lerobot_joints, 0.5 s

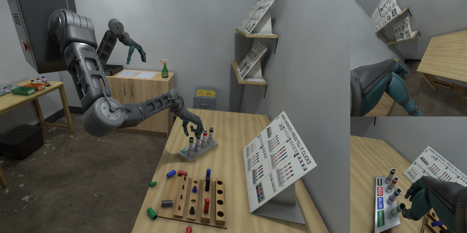R joints -16 46 -5 111 8 -66 65, 441 -440 151, 2 1 -100, 79 -62 1, 28, tips 15 25 124, 24 68 125, 6 69 125, -10 41 64. L joints 20 -7 -27 128 -15 -115 18, 454 70 420, 0 0 -100, -100 0 0, 96, tips 15 12 123, 21 -106 124, 4 -106 125, -13 -107 122. Torso joints 568. Camera -189 -1026 669, 59 67 -44, 76 -65 2
{"right_j1.pos": -15.7, "right_j2.pos": 45.6, "right_j3.pos": -5.1, "right_j4.pos": 110.6, "right_j5.pos": 8.2, "right_j6.pos": -65.8, "right_j7.pos": 65.1, "right_grip.pos": 29, "right_thumb_x.pos": 14.6, "right_thumb_y.pos": 25.2, "right_thumb_z.pos": 124.2, "right_index_x.pos": 24.0, "right_index_y.pos": 68.4, "right_index_z.pos": 125.3, "right_middle_x.pos": 6.4, "right_middle_y.pos": 68.5, "right_middle_z.pos": 125.1, "right_ring_x.pos": -10.3, "right_ring_y.pos": 41.1, "right_ring_z.pos": 64.4, "left_j1.pos": 19.8, "left_j2.pos": -7.2, "left_j3.pos": -27.1, "left_j4.pos": 128.4, "left_j5.pos": -15.4, "left_j6.pos": -115.1, "left_j7.pos": 17.8, "left_grip.pos": 100, "left_thumb_x.pos": 15.1, "left_thumb_y.pos": 12.0, "left_thumb_z.pos": 123.1, "left_index_x.pos": 21.1, "left_index_y.pos": -105.7, "left_index_z.pos": 124.2, "left_middle_x.pos": 4.0, "left_middle_y.pos": -106.2, "left_middle_z.pos": 125.3, "left_ring_x.pos": -12.5, "left_ring_y.pos": -106.9, "left_ring_z.pos": 121.5, "t1.pos": 568.3}

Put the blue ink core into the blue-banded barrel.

{"right_j1.pos": -20.3, "right_j2.pos": 43.7, "right_j3.pos": 8.1, "right_j4.pos": 109.5, "right_j5.pos": 7.5, "right_j6.pos": -80.5, "right_j7.pos": 79.0, "right_grip.pos": 30, "right_thumb_x.pos": 14.6, "right_thumb_y.pos": 24.5, "right_thumb_z.pos": 124.2, "right_index_x.pos": 24.1, "right_index_y.pos": 68.6, "right_index_z.pos": 125.4, "right_middle_x.pos": 6.6, "right_middle_y.pos": 68.7, "right_middle_z.pos": 125.2, "right_ring_x.pos": -10.3, "right_ring_y.pos": 40.4, "right_ring_z.pos": 65.9, "left_j1.pos": 19.9, "left_j2.pos": -7.2, "left_j3.pos": -27.1, "left_j4.pos": 128.4, "left_j5.pos": -15.5, "left_j6.pos": -115.2, "left_j7.pos": 17.7, "left_grip.pos": 100, "left_thumb_x.pos": 15.1, "left_thumb_y.pos": 12.0, "left_thumb_z.pos": 123.1, "left_index_x.pos": 21.1, "left_index_y.pos": -105.7, "left_index_z.pos": 124.2, "left_middle_x.pos": 4.0, "left_middle_y.pos": -106.2, "left_middle_z.pos": 125.3, "left_ring_x.pos": -12.5, "left_ring_y.pos": -106.9, "left_ring_z.pos": 121.5, "t1.pos": 567.9}
